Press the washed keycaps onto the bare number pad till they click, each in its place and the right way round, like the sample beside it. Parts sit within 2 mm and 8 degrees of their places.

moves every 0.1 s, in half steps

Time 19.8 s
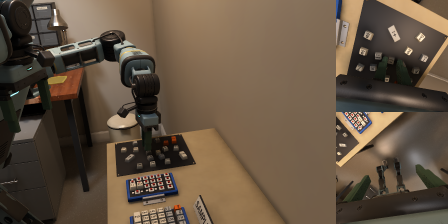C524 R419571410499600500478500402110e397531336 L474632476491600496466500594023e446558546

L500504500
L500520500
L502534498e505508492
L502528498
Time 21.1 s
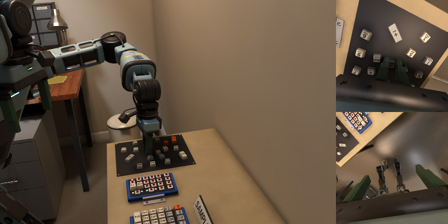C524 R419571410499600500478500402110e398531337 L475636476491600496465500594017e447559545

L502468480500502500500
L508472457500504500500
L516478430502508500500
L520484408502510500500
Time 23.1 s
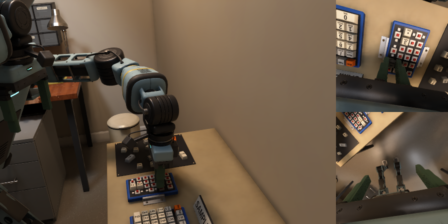C524 R419571410499600500478500402110e398531337 L485631423490600498482500598017e452564490

L502508498500500500505
hold
L500500500
hold
hold
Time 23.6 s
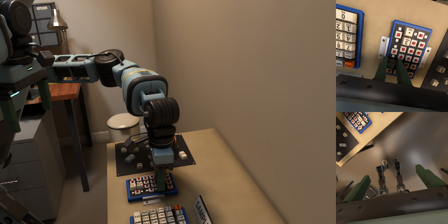C524 R419571410499600500478500402110e398531337 L486632422490600498482500598022e452565490

L500492500
L502484502500500498500
L506484501501500490500
L508490501502500482500
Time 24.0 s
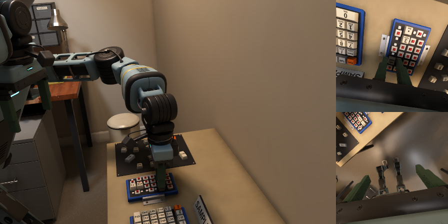C524 R419571410499600500478500402110e398531337 L486629423495600499482500598022e452563490

L504496500503500486500
hold
hold
L500500500500502500486
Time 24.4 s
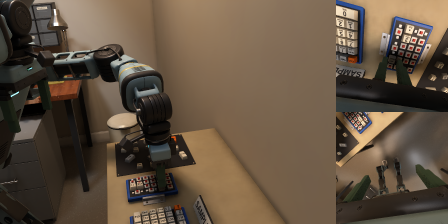C524 R419571410499600500478500402110e398531337 L487629423500600500482500598022e452561491

hold
L500500500500500500500
hold
hold
L500508500
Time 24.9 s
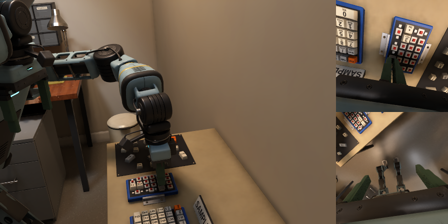C524 R419571410499600500478500402110e398531337 L487629423500600500482500598005e452561491

L500516500
L500524500
L500530500
L500532500
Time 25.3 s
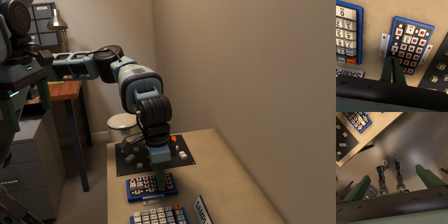C524 R418571410500600500478500402110e398531337 L487631423500600500482500598005e452562491

hold
hold
L500508500
L500490504500500502517e500486504
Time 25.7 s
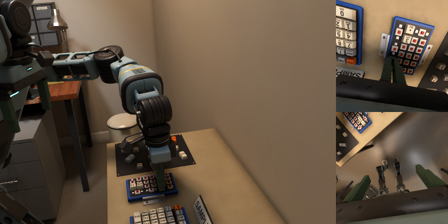C524 R419571410499600500478500402110e398531336 L487631423500600500482500598006e452562491

L500484520499502510500
L500482544496504518500
L503490576497504514500
L505496598499506506500
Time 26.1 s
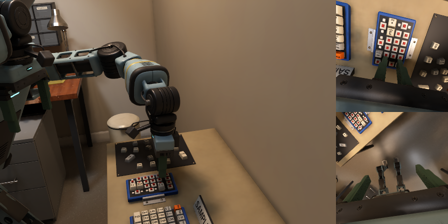C524 R419571410500600500478500402110e397531337 L487628434491600498485500599022e454561499

L503498608500508502500
L502498610500510500500
L502498610500508500500e491484599
L502500610500508500500
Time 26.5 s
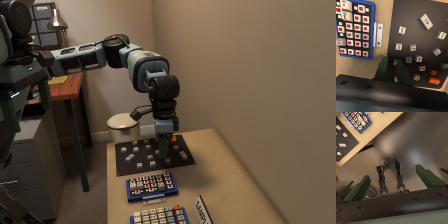C524 R419571410499600500478500402110e398531337 L488628458491600498491501600022e453558522

L501500608502508500500
L503502608502508500500
L503508604500508500500
L502514596500508502500
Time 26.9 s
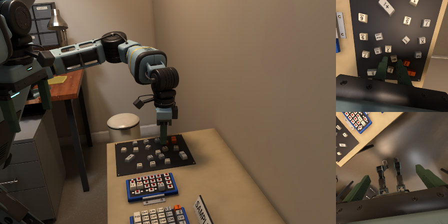C524 R419571410500600500478500402110e398531337 L489629481491600499497501600022e448559541

L502518574
L502520550500504500500e485502531
L500514526e493500515
hold
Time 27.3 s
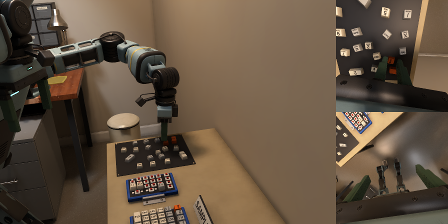C524 R419571410499600500478500402110e397530336 L489632491491600499500501600022e445560549

hold
hold
hold
hold
L500520500
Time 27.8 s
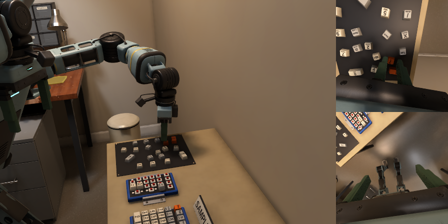C524 R419571410499600500478500402110e398531337 L489632491491600499500501600022e445560549

L502536498
L502528498
L500510500500500500492
hold
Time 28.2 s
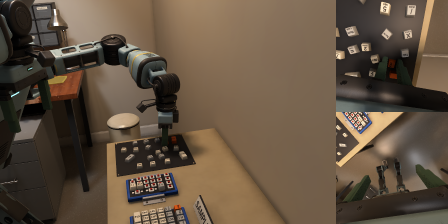C524 R419571410499600500478500402110e398531337 L489637490491600500500500600022e445562548

hold
hold
L500498500
L500484500500500500497
L500470496500496500500
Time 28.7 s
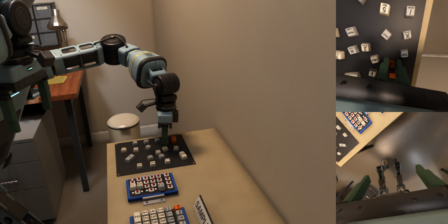C524 R419571410499600500478500402110e398531337 L489636491491600500500500600017e445562548

L501466486500486500500
L501472470500474500500
L502480450500454502500
L502484434500438502500e517484460
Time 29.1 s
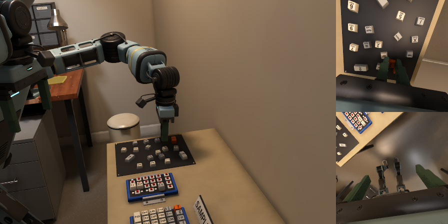C524 R419571410499600500478500402110e398531337 L489630484491600498480500598017e447559545

L502490428500432500500
L504492425500432500500
L502496426500430500500
L504500425500430500500
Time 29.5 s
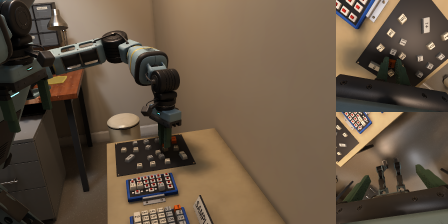C524 R419571410499600500478500402110e398531337 L490628468493600494434500575017e450557535

L502502428498430500500e515494446
L502500428498430500500e511490445
L502498426500430500500e509490441
L504500425500432500500e508492435
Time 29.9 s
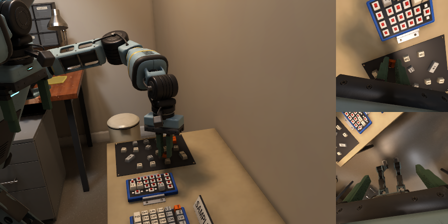C524 R419571410499600500478500402110e398531337 L490628454496600491408500539017e453556522

L504502429500434500500
L502502436498438500500
L500504450498452500500
L501502466500466500500
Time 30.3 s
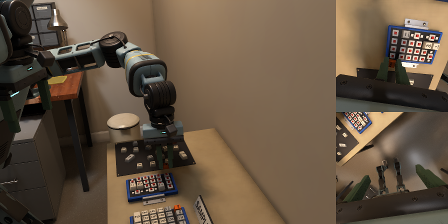C524 R419571410499600500478500402110e398531337 L491628439501600490401500489017e454555510

L500502482500482500500
hold
hold
hold
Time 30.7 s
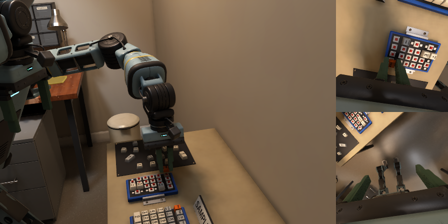C524 R419571410499600500478500402110e398531337 L491629436502600490402500481017e454555508

hold
L500512502
L502522502500502500500
L502520502
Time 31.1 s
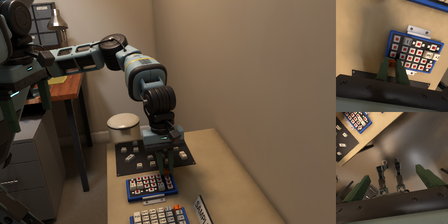C524 R419571410499600500478500402110e398531336 L491632437501600490402500482017e454556508

L500508500500500500505
hold
hold
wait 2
L500492500
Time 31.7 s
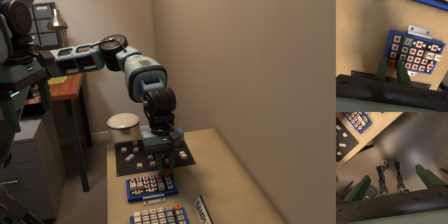C524 R419571410499600500478500402110e398531337 L491632437502600490402500482022e454557508

L500484502502500500500
L499484506510500501500
L499492506518500502500
L498498504514500503500
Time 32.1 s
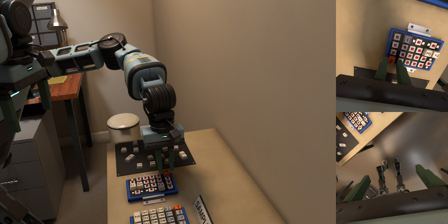C524 R419571410499600500478500402110e398531337 L491629438501600497402500482022e453555505

hold
hold
L500500500500500500486
hold
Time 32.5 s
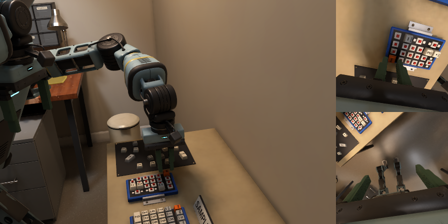C524 R419571410499600500478500402110e398531337 L490629438500600500402500482018e453555504

hold
hold
hold
L500508500
L500516500
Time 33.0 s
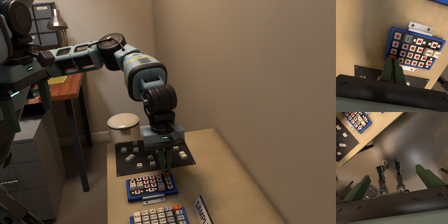C524 R419571410499600500478500402110e398531337 L490630438500600500402500482005e453555504

L500526500
L500532500
L500534500
hold
